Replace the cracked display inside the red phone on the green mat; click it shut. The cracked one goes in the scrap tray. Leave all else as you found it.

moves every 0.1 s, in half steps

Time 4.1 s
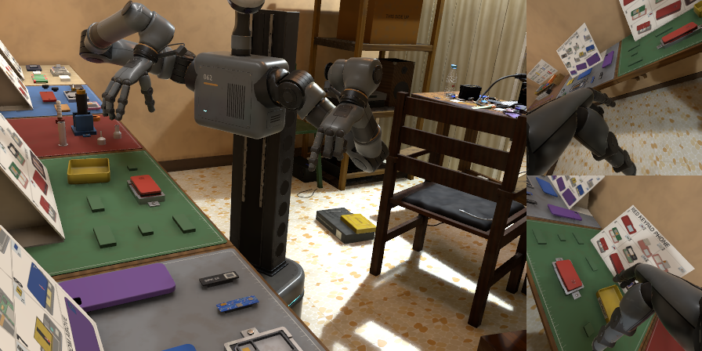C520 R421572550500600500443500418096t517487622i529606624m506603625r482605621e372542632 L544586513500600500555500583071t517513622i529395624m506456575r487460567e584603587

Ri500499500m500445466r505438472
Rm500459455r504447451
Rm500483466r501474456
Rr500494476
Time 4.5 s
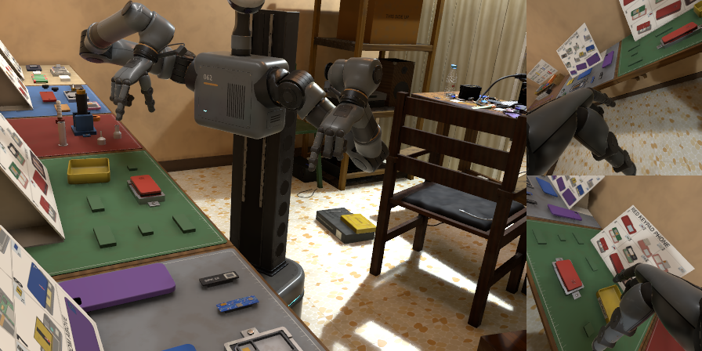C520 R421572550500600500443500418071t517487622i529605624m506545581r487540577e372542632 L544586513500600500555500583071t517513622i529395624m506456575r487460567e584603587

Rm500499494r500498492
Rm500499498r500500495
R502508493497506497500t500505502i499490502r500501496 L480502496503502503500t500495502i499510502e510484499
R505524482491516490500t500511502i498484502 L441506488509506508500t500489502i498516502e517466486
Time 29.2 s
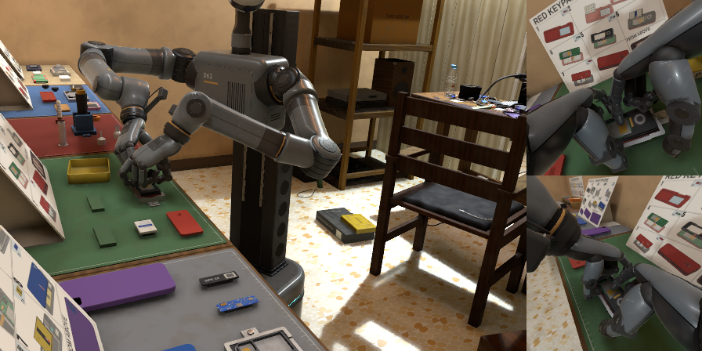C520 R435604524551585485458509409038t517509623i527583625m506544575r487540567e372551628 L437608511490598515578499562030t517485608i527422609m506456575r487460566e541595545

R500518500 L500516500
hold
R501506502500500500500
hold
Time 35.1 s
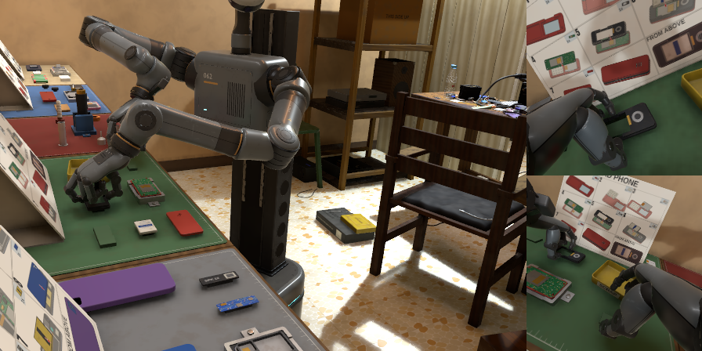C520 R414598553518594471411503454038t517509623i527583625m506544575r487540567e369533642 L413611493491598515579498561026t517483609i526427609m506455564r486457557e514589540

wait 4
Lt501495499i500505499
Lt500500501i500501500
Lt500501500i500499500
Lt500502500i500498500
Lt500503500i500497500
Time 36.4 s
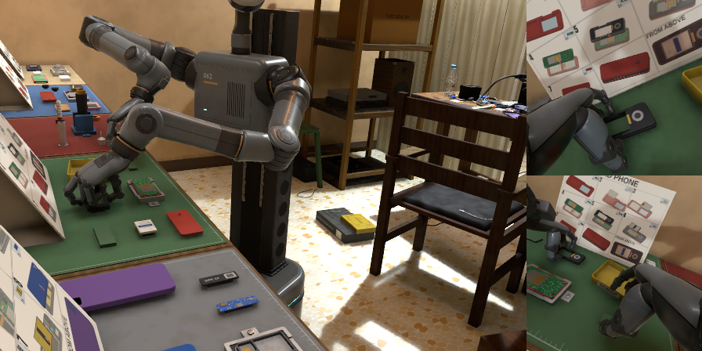C520 R414598554518594471411503454038t517509623i527583625m506544575r487540567e369533642 L413612493491598515579498561031t517486608i527422609m506456566r487458559e514589540

Lm500500506r500501506
Lm500500506r500501505
Lt500499499r500501504
hold
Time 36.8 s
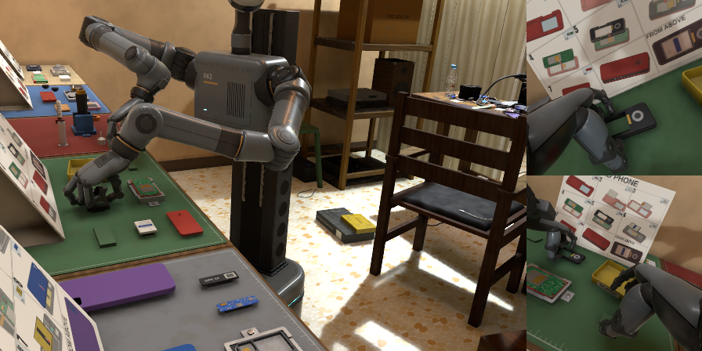C520 R414598554518594471411503454038t517509623i527583625m506544575r487540567e369533642 L413612493491598515579498561030t517485608i527422609m506456574r487460566e514589540

Rt500499500i500501500 Lm500500501
Rt500495501i500507501
Rt500487501i501515501
Rt501482499i502518499
Rt500484498i501514498
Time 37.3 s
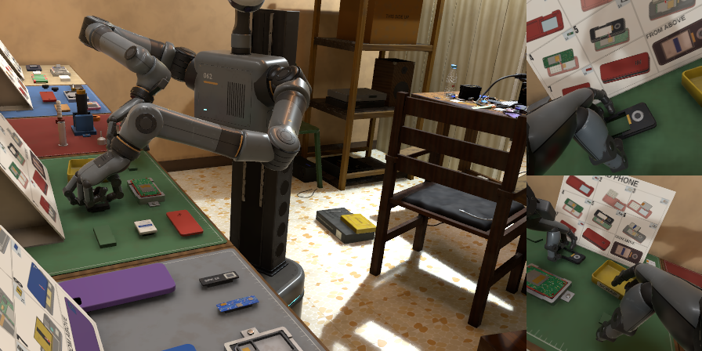C520 R414598554518594471411503454058t517497624i528598625m506544575r487540567e369533642 L413612493491598515579498561029t517485608i527422609m506456575r487460566e514589540

hold
hold
hold
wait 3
Rt501509502i500497501 L500494500
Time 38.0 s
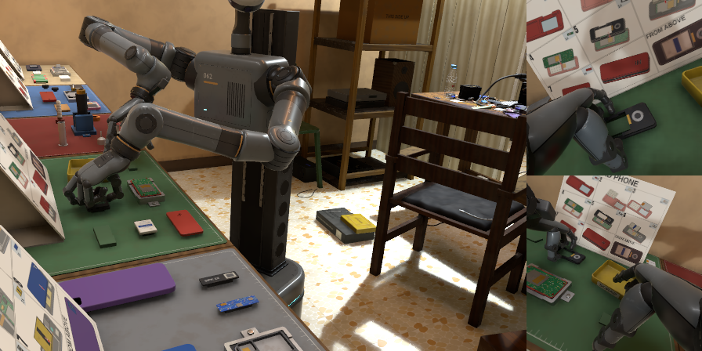C520 R414598554518594471411503454070t516488622i529605624m506544575r487540567e369533642 L413612493491598515579498561029t517485608i527422609m506456575r487460566e514589540

Rt500514501i499491501 L500486500
Rt500516497i499489501 L500478500
Rt500511495i499489500 L501472504
Rt500504496i499490494 L508456510500502500500e510482492
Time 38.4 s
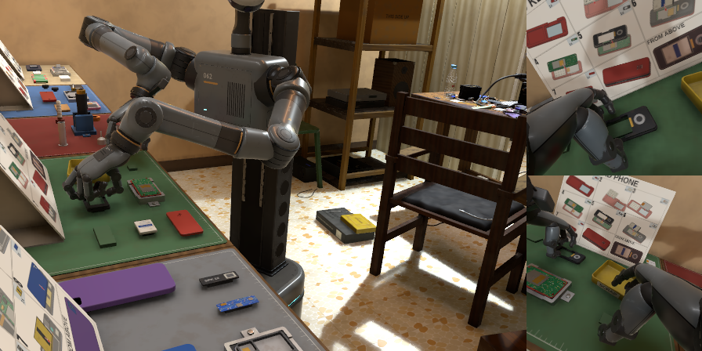C520 R414598554518594471411503454047t517505621i528593625m506544575r487540567e369533642 L413608493491598515579498561029t517485608i527422609m506456575r487460566e514588540

Rt500503499i500497500 L518446524498504501500e522482491
Rt500509499i499492502m500500498r500500498 L536464547496506499500
Rt500500499i500498498m500500501r500499500 L553490571496510499500
Rt500504500i499492498m500500499r500500499 L560502581497512499500
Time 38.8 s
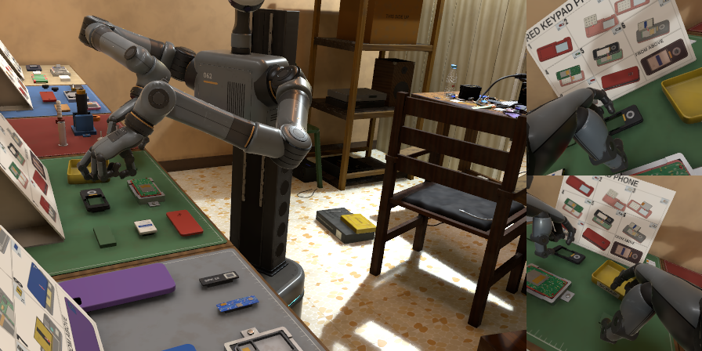C520 R414598554518594471411503454036t517511619i527584624m506544574r487540566e369533642 L420601502491599512582500558029t517485608i527422609m506456575r487460566e523588539

Rt500508500i499489497m500500497r500500497 L562504581497512499500
Rt501514499i499486498r500500497 L552514569497510499500
Rt501509499i500491499m500500497r500500497 L541522556497508499500
Rt500503499i500498499m500500497r500500497 L523522531
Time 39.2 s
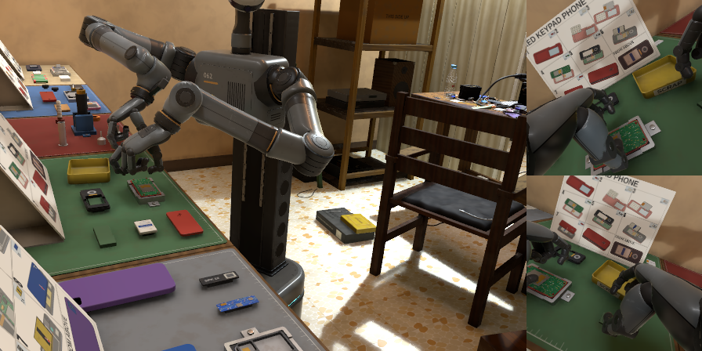C520 R415598554518594471411503454019t518521618i526571621m506544571r487540563e369533642 L432603517492599509585502552029t517485608i527422609m506456575r487460566e537593543

Rt500499500i501502500m500500497 L508520512
Rm500500497r500500497 L501512502
Rm500500497r500500497
Rm500500497
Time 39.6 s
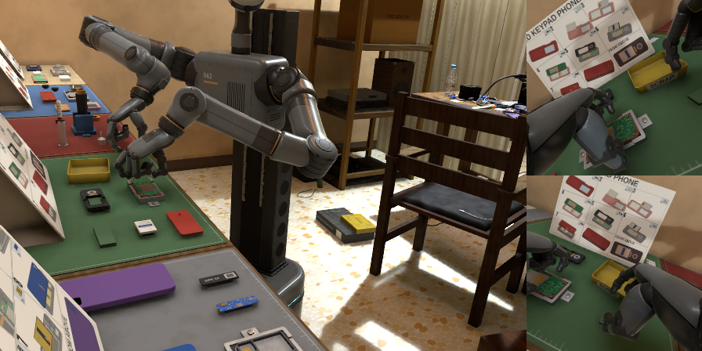C520 R414598554518594471411503454021t518521618i526573621m506544567r487540559e369533642 L433606518492599510586502551029t517485608i527422609m506456575r487460566e539594544

Rt500501500i500499500m500500497r500501498
Rm500501498
Rm500501498r500501499
Rt500501499i500499500r500501499
Rt500502499i500499500r500502499
Ri500499500 L500502500
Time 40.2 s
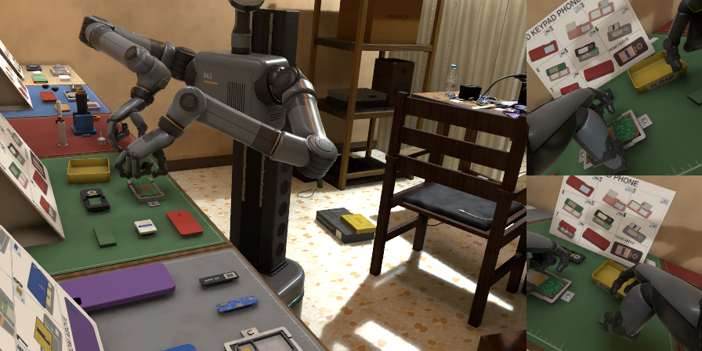C520 R414598554518594471411503454019t518523617i526571621m506545563r486543556e369533642 L433606518493599510586501551029t517485608i527422609m506456575r487460566e539594544

L502514499t500497500i500503500m500500499
L502524499t500499500i500500501m500500501
Rt500499500 L500522500i500501500m500500501
L500512500
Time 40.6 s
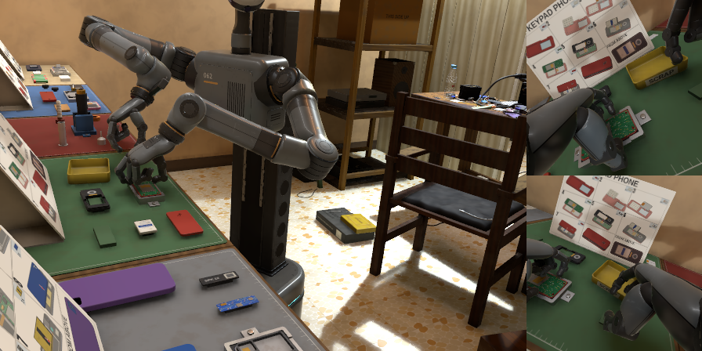C520 R415598554518594471411503454018t518523617i526571621m506545563r486543556e369533642 L433610518493599510586501551027t517484608i527424609m506456575r487460566e540596545

L500506500
Rt500500501i500501500
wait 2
Lt500495500i500505500
hold
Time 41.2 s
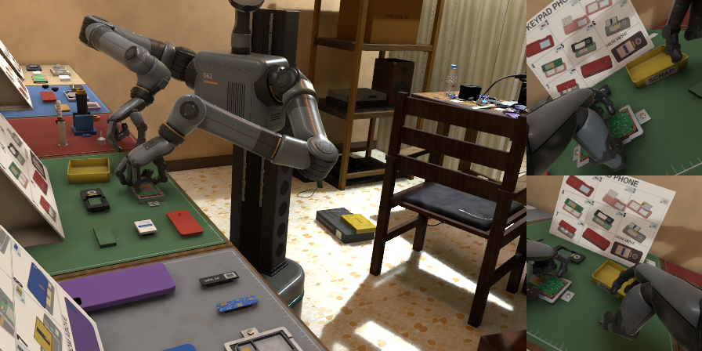C520 R414598554518594471411503454019t518523618i526572621m506545563r486543556e369533642 L433610518493599510586501551026t517483608i527425609m506456575r487460566e540596545

Ri500499500 Li500505500
Rt500501499 Lt500500499i500501500m500500499
Ri500498500 Lt501498499i500503499m500500498r500500499
Lt501497499m500500497r500500497
Rt500501500 Lt500496500i500504499m500500497
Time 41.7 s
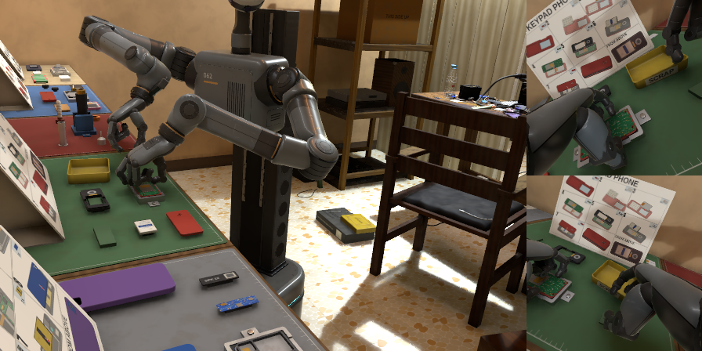C520 R414598554518594471411503454017t518524617i526570621m506545563r486543556e369533642 L433610518492599510586502551023t518481607i526428609m506456573r487460565e540596545

Lm500500497r500500497
Ri500499500 Lm500500497r500500497
Lm500500497r500500497
Rt500501500 Lm500500497r500499498
